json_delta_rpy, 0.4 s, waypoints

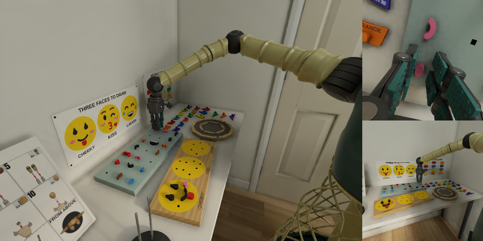R 736 -606 60, 0 0 -100, 54 84 0, 22. Base. Camera 751 277 510, -15 -89 -43, -99 16 0

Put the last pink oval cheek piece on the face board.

{"arm": {"position": {"x": -0.4, "y": 0.1, "z": -14.5}}, "base": {"forward": 0.1, "left": 0.0, "turn_left": 0.0}}
